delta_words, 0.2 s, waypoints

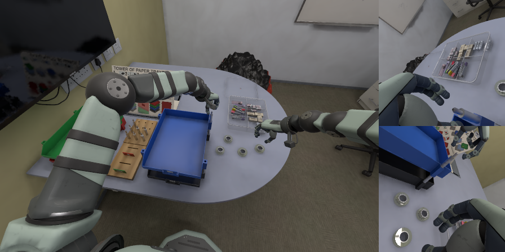R 313 506 378, 0 100 -1, -61 0 79, 29, tips 13 18 104, 20 60 106, 6 60 105, -9 34 55. L 104 466 515, 6 100 1, -67 5 -74, 36, tips 13 -15 104, 20 -63 106, 5 -63 105, -9 -34 53. Base. Camera 707, 0 75 66, 100 0 0

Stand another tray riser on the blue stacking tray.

R right 0 tipaway 0 open 1t500500501i500500500m500500500r500500500 L left 27 up 28 away 4 ccw 2 open 1t500499500i500499500m500499500r500501502 B500500500
